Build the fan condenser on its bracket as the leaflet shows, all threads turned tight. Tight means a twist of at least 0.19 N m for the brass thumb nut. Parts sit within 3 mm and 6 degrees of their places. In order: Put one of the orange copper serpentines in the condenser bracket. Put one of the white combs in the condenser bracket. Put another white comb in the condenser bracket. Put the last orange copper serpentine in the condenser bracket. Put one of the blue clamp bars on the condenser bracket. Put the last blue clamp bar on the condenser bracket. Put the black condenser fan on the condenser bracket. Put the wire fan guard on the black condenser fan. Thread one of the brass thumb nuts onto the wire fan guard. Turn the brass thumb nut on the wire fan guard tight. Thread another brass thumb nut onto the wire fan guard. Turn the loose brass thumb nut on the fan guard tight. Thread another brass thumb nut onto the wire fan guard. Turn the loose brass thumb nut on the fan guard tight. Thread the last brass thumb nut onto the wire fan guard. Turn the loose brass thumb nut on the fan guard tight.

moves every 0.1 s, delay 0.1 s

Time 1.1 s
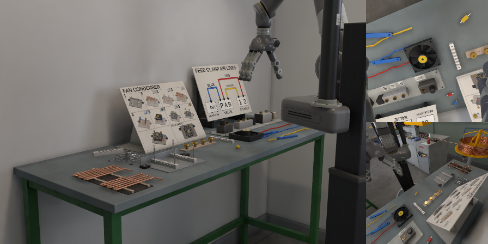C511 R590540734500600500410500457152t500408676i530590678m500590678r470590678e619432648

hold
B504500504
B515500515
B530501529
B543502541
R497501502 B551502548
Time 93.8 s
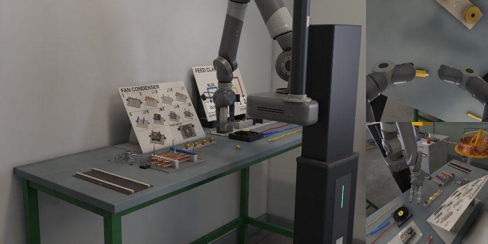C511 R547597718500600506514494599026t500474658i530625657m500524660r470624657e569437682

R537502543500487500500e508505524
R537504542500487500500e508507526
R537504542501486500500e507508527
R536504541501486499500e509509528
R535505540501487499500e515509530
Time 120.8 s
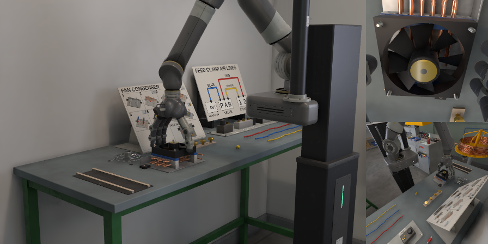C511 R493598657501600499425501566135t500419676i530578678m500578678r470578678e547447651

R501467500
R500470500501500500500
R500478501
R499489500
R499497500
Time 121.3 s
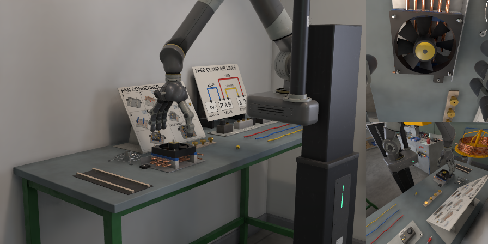C511 R493583657500600500425500566135t500419676i530578678m500578678r470578678e558440651

hold
hold
hold
Rt500499500i500507499m500502500r500506499
Rt500495501i500522495m500506501r500516496
Rt500494502i500532489m500510501r500534488
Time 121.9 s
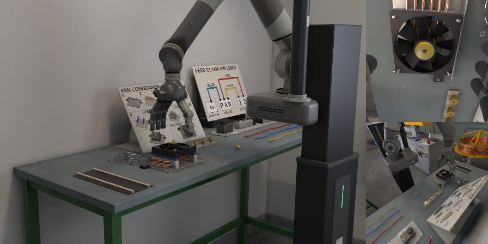C511 R493583657500600500425500566136t500419676i530581677m500579678r470581678e558440651

Rt500493501i500537482m500510500r500535485
Rt500496501i500527484r500526486
Rt500494499r500513491
Ri500506495r500509493
hold
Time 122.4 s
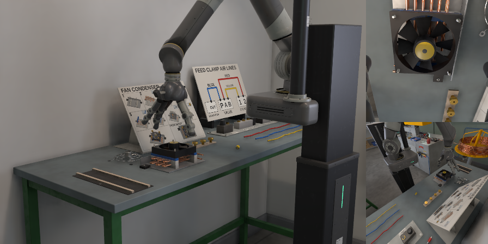C511 R493583657500600500425500566152t500409677i530624658m500590678r470620661e558440651

Rt500503500m500497500
R494500502500499500500t500512500m500488500
R486500504500498500500m500488500
R482500505500497500500t500510499m500489499
R482500505500497500500t500508499m500489499
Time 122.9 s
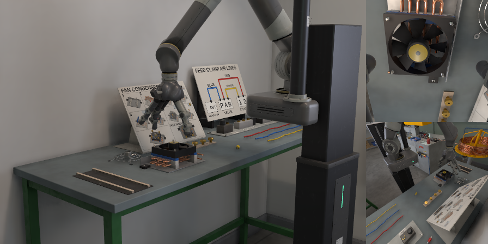C511 R490583658500600500424500565139t500417677i530623659m500580679r470625657e556441652

R482500505500497501500t500507500m500489500
R483501505500498501500t500506500m500488500
R482501505500498500500t500507499m500487500
R482502505500497500500t500507499m500488500
R483502505500497500500t500508499m500488500
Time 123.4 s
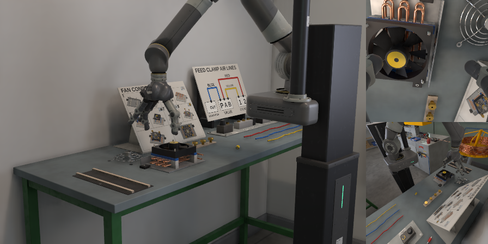C511 R480583661500600500420500561113t500427676i530623659m500563678r470625657e550445653

R483503505500497500500t500508500m500487500e489509499
R483503505500497501500t500509500m500488496e488509500
R483504505500497501500t500510500m500488491e488509502
R483505506500497501500t500510500m500487484
R484506505500498500500t500510500m500488486
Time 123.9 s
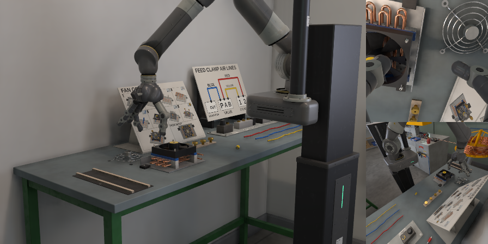C511 R470585663500600500417500556082t500438676i530623659m500544674r470625657e543450653

R484507505500498500500t500510500m500490491
R484507504500497501500t500511495m500497497
R485508504500497501500t500512490m500497499
R485509505500498500500t500512486
R485510504500498500500t500513486
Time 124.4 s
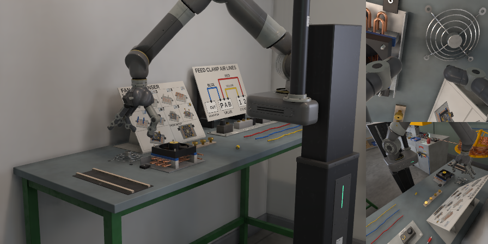C511 R460590666500600500414500551051t500456670i530623659m500531660r470625657e536457655

R485511504500497501500t500509494m500497499
R486510504t500502502i500499500m500491496r500497502
R486510505500498501500t500496503i500502498m500501500r500499500
R486511505500497500500t500499497m500502501r500501499
R486511504t500502495
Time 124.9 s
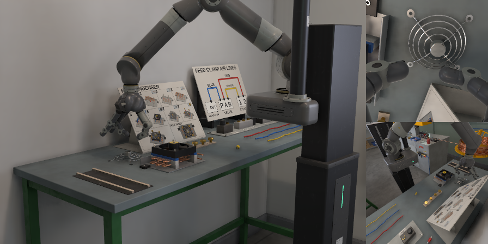C511 R452596669500600500412500547039t500464662i530620661m500526659r470622659e529464657

R489512502500498501500
R493513502t500503499
R497508501i500504496
R499502501
hold
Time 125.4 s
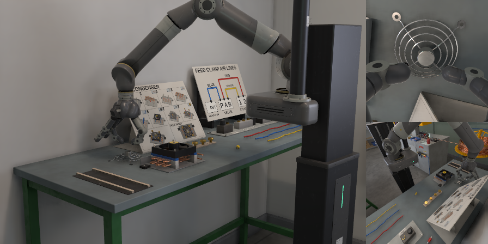C511 R447601670500600500411500545038t500467658i530622660m500529660r470625657e524471658

Ri500503497
R500501500
R501507500499503500500
R503514501499506500500
R502516502500505500500i500503497
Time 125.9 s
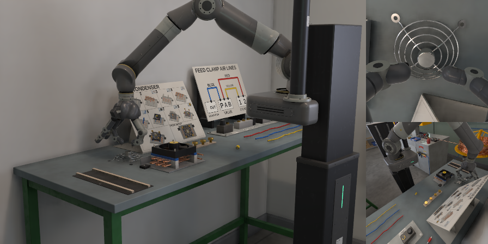C511 R447603670500600500411500547038t500468658i530621660m500529660r470625657e524471659

R501514501
R500511499
R500509500i500503497
hold
Ri500503497
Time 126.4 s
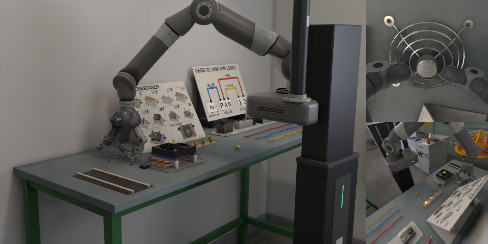C511 R448610670500600500414500550038t500468658i530619662m500529660r470625657e521476659

Ri500503497
R501500500i500503497
Rt500504500i500507494m500497500
Rt500512500m500488500
Rt500512500
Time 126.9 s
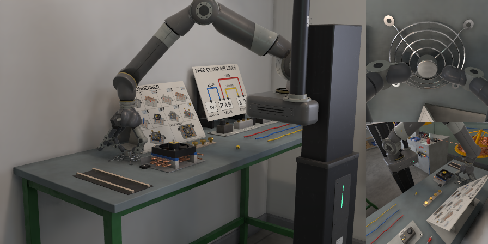C511 R448610670500600500414500550035t500469658i530619662m500528660r470625657e521475659

Rt500511500m500489500
Rt500504500m500499500
Rt500497498i500499500m500496498r500498502
Rt500499497i500496504m500493496r500494505
R500501500t500499497i500493506m500493496r500493506
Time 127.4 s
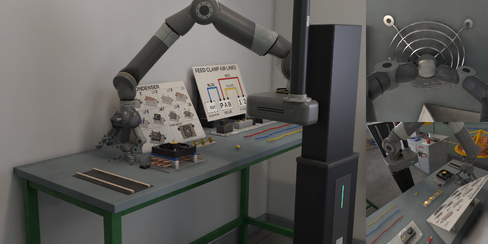C511 R448610670500600500414500550019t500477659i530624657m500520661r470625657e521475659

Rt500505498i500492506m500491497r500493506
Rt500506498i500492506r500492506
Rt500507498i500492506m500491497r500492506
Rt500508497i500492505m500490496r500492506
Ri500492505r500492505
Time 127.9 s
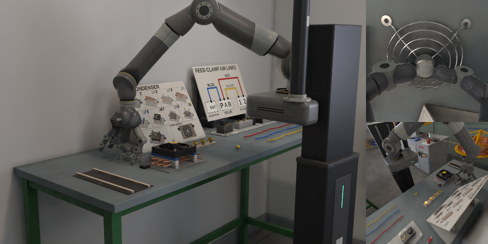C511 R448610670500600500414500550019t500475658i530613666m500518660r470613667e521475659

Ri500492505r500493505
R500500500i500492505r500496503
R500494500i500492505r500496502
R500485500i500493503r500501499
R501474500
